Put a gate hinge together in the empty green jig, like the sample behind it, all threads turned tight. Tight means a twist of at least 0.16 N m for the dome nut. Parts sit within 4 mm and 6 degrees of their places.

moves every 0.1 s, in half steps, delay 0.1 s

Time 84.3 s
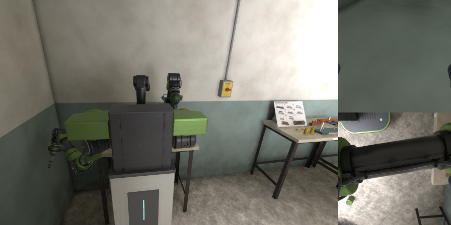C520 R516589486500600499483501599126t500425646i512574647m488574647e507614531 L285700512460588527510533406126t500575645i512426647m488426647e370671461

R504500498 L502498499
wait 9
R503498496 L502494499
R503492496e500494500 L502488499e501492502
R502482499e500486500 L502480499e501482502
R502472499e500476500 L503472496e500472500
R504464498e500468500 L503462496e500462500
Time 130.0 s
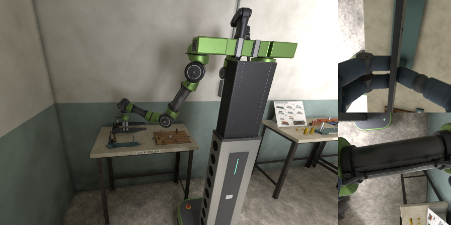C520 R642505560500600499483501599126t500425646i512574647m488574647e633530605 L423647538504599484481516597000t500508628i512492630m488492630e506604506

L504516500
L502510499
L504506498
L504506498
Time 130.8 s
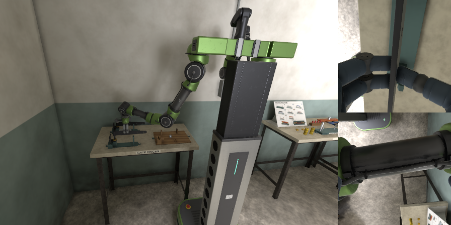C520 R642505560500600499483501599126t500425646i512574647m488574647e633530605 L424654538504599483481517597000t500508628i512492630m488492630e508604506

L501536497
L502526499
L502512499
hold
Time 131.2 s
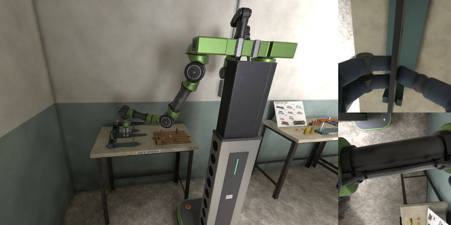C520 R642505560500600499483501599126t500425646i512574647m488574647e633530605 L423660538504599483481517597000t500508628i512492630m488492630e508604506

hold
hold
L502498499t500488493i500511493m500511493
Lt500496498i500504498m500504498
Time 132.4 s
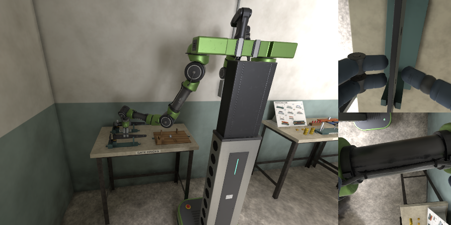C520 R642505560500600499483501599126t500425646i512574647m488574647e633530605 L423661538504599483481517597016t500517629i512484630m488484630e508604506

Li500499500
hold
R504490498e500494500 L502488499e498490501
R504474498e500478500 L502472499e498474501
R504454498e500458500 L502452499e498458501
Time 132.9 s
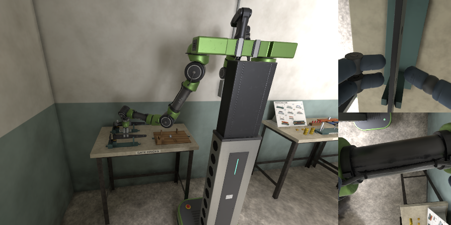C520 R642505560500600499483501599126t500425646i512574647m488574647e633530605 L423661538504599483481517597020t500519629i512482630m488482631e508604506

R504440495e500442500 L504438498e498448501
R504436495e498438501 L503434496e498446501
R504440495e500442500 L503438496e498446501
R504446498e500448500 L501444497e498446501
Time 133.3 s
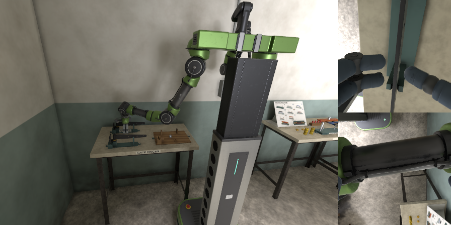C520 R642496560500600499483501599126t500425646i512574647m488574647e633520605 L423652538504599483481517597020t500519629i512482630m488482631e508596506

R504448498e500452500 L502446499e498446501
R504456498e499460498 L502454499e500446500
R504470498e499474498 L502470499e500456500
L504486498
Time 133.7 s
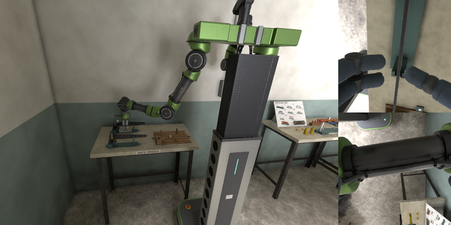C520 R642487560500600499483501599126t500425646i512574647m488574647e633511605 L423643538504599483481517597020t500519629i512482630m488482631e508587506

hold
hold
hold
L502496499
hold
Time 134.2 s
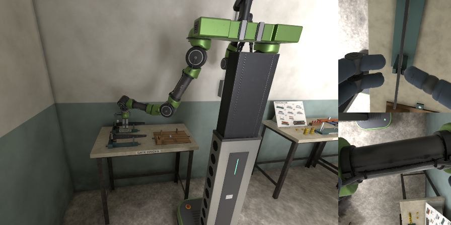C520 R642485560500600499483501599126t500425646i512574647m488574647e633510605 L423641538504599483481517597020t500519629i512482630m488482631e508584506

B499505500
B497517500
B494531500
B492541499
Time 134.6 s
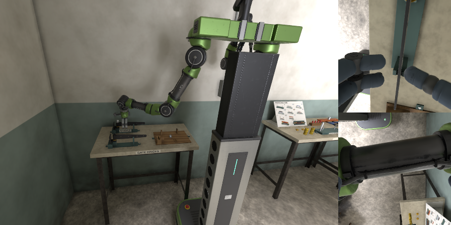C520 R641485559500600499483501598126t500425646i512574647m488574647e631510604 L421640537503599483481517597020t500519629i512482630m488482631e505584505

B491544500
B493539500
B495527500
B498512500
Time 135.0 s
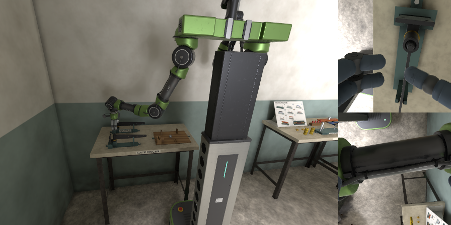C520 R620484551501600500483500599126t500425646i512574647m488574647e615510598 L402642530504599484481517597020t500519629i512482630m488482631e489584499

hold
hold
hold
hold
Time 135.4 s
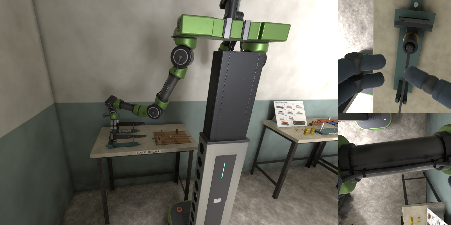C520 R624485553500600499483501599126t500425646i512574647m488574647e615510597 L404640531503599483481517597020t500519629i512482630m488482631e488585498

hold
hold
hold
hold
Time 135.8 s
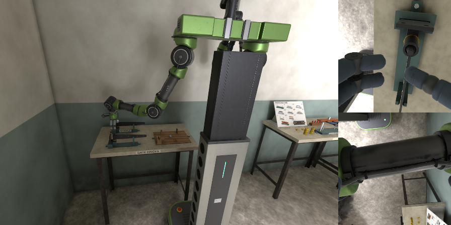C520 R620485551501600499483501598126t500425646i512574647m488574647e612510597 L402642530504599483481517597020t500519629i512482630m488482631e487584498

hold
hold
hold
L502500499t500501500i500499500m500499500
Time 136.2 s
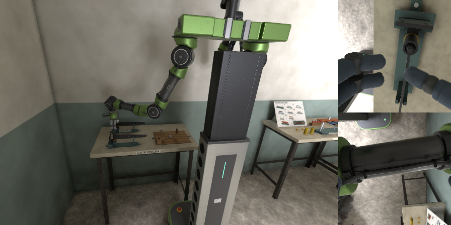C520 R622485552500600499483501599126t500425646i512574647m488574647e613510597 L403641531504599483481517597020t500519629i512482630m488482631e487584498

L507504510t500509500i500491500m500491500
L523506526
L548514551501502502500
L572522575
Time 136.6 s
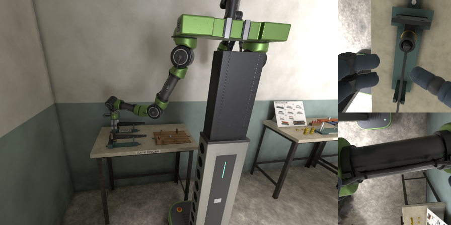C520 R621485552501600499483501599126t500425646i512574647m488574647e612510597 L404642533504599483481517597034t500526629i512475631m488475631e488585498

L595532597499504503500
L609538605501506502500
L620542606501506502500
L628542599503506501500
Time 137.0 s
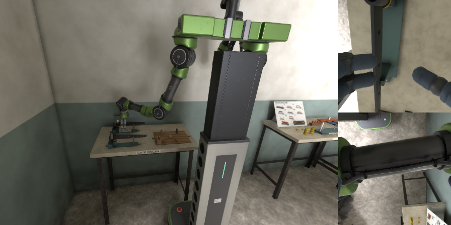C520 R622485552500600499483501599126t500425646i512574647m488574647e613510597 L420647549502599483483517597037t500528629i512473631m488473631e496588501

L635540591503506501500
L640538584504506503500
L647538575505508502500
R505500497 L652536568508508502500
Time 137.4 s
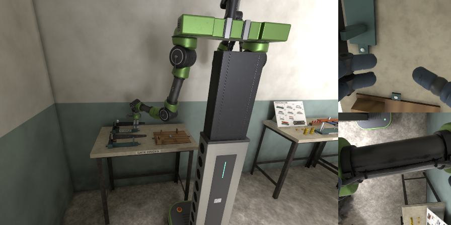C520 R621485552500600499483501599126t500425646i512574647m488574647e612510597 L442655566500599484486516598037t500528629i512473631m488473631e508590500

L657534556507510501500
L659532546509510500500
L662530536509510500500
L664528526511512499500
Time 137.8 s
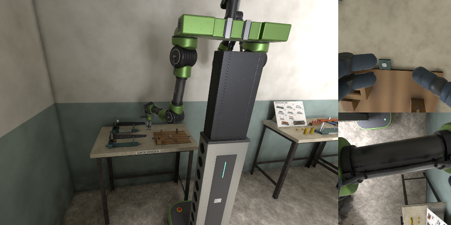C520 R622485552500600499483501599126t500425646i512574647m488574647e612510597 L469661576499599488492512599037t500528629i512473631m488473631e518592495

L666526513512512498500
L665524502512514498500
L655524492512514496500
L637524485512514496500
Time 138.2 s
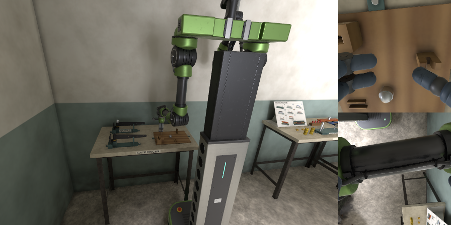C520 R622485552500600499483501599126t500425646i512574647m488574647e612510597 L497665579498600494499506600037t500528629i512473631m488473631e525593485

L607524484511510494500
L576524484509508495500
L543522491
L520516494
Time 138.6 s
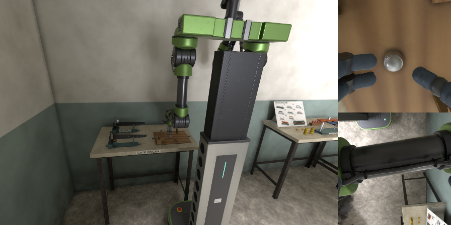C520 R622485552500600499483501599126t500425646i512574647m488574647e612510597 L514670577499600500506500600037t500528629i512473631m488473631e526593477

hold
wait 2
L499500498
hold
hold
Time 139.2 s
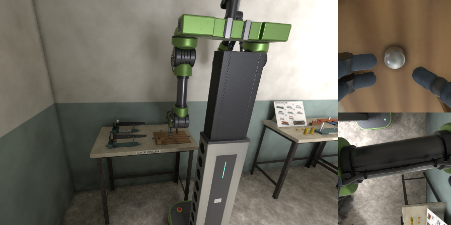C520 R622485552500600499483501599126t500425646i512574647m488574647e612510597 L516671577500600500506500600037t500528629i512473631m488473631e526592476

L500508500
L500518500
L500530500
L500534500
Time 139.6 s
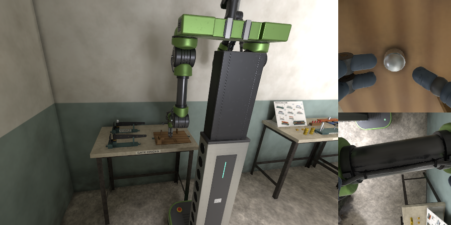C520 R622485552500600499483501599126t500425646i512574647m488574647e612510597 L516673577500600500506500600037t500528629i512473631m488473631e526593477

L502532499
L502526499
L501516497
hold
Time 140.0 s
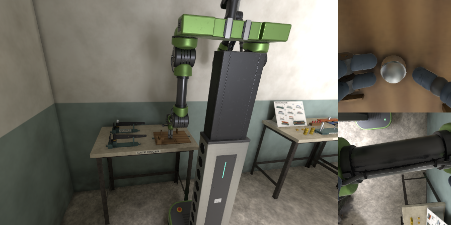C520 R622485552500600499483501599126t500425646i512574647m488574647e612510597 L516679577500600500506500600037t500528629i512473631m488473631e526593479

hold
Lt500496500i500504500m500504500
Lt500495500i500505500m500505500
Lt500495500i500505500m500505500
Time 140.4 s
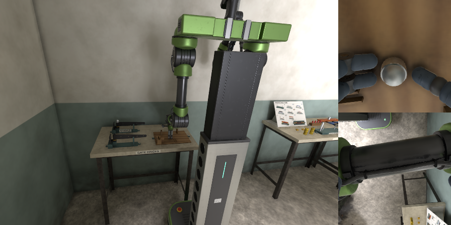C520 R622485552500600499483501599126t500425646i512574647m488574647e612510597 L516679577500600500506500600034t500526629i512475631m488474631e526593479

Lt500495500i500505500m500505500
Lt500495500i500505500m500505500
Lt500495500i500505500m500505500
Lt500498500i500505500m500505500
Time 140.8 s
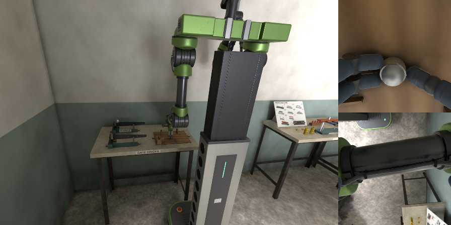C520 R622485552500600499483501599126t500425646i512574647m488574647e612510597 L516679577500600500506500600022t500520629i512480631m488480631e526593479

Li500501499m500501499
Lt500496497i500503498m500503498
Lt500492495i500505497m500505497
Lt500491495i500506497
L502490499m500506497
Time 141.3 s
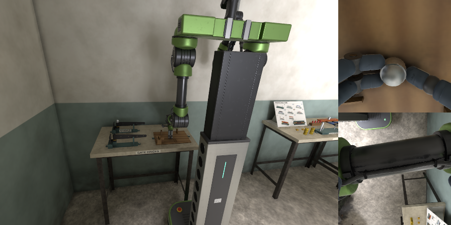C520 R622485552500600499483501599126t500425646i512574647m488574647e612510597 L516679577500600500506500600020t500519629i512481631m488482631e526593479

L502480499t500493497i500507497
L502466499
L499460498
L499460498
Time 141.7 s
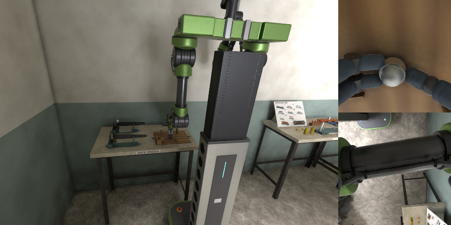C520 R622485552500600499483501599126t500425646i512574647m488574647e612510597 L516677577500600500506500600019t500518628i512481631m488482631e526593478

L499466498
L500476500
hold
hold
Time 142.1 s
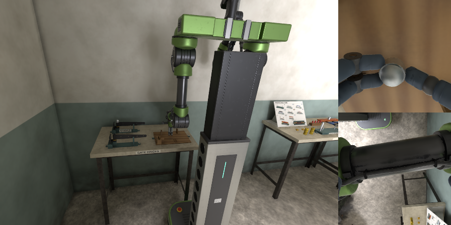C520 R622485552500600499483501599126t500425646i512574647m488574647e612510597 L516671577500600500506500600019t500518628i512481631m488482631e526592476

L501498497
hold
L498498496
L487492493
L470484487
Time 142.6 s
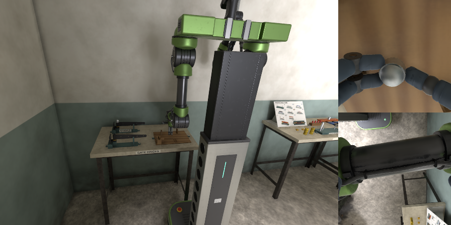C520 R622485552500600499483501599126t500425646i512574647m488574647e612510597 L516670577500600500506500600019t500518628i512481631m488482631e526592476

L440472478500496500500
L414464467500490500500t500494498m500507497
L391462458498482501500
L380462453498474501500
